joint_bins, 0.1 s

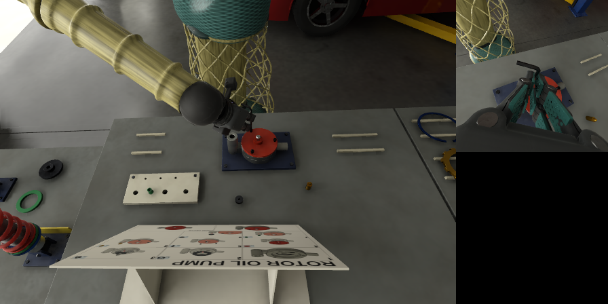R joints 120 55 42 103 -32 -63 -101, 666 -256 119, -28 58 -77, 89 46 3, 5. Torso joints 666. Base. Camera 1091 -475 632, -55 20 -81, 42 91 -6

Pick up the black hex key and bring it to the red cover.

128 128 128 128 128 128 128 61 128 128 128 128
